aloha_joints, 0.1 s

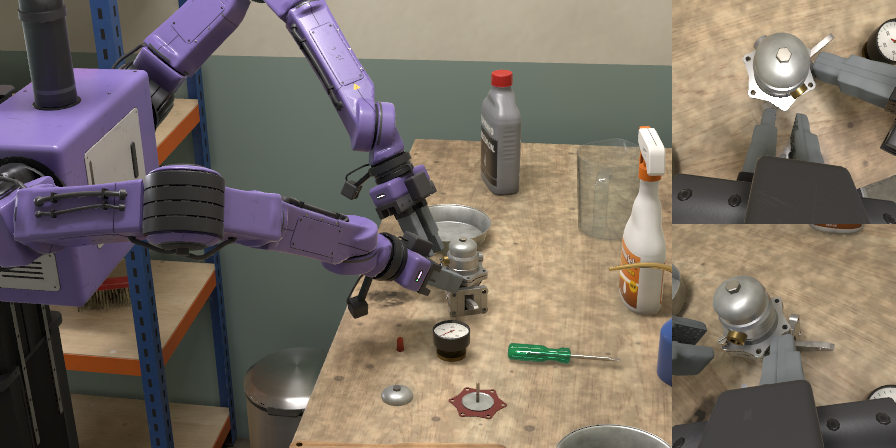R joints 107 16 53 94 20 25 -93, 614 72 64, 62 57 -54, 67 -74 0, 0. L joints 140 22 25 109 -59 -23 37, 571 137 86, 45 -23 -87, -46 -89 0, 17. Torso joints 764. Camera 789 -1416 878, -21 88 -43, 98 21 -4
[2.451, 0.376, 0.434, 1.899, -1.031, -0.407, 0.642, 0.18, 1.864, 0.279, 0.933, 1.634, 0.358, 0.433, -1.623, 0.00, 0.764]

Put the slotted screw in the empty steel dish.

[2.406, 0.351, 0.435, 1.859, -1.039, -0.385, 0.640, 0.18, 1.843, 0.269, 0.932, 1.614, 0.349, 0.427, -1.620, 0.00, 0.763]
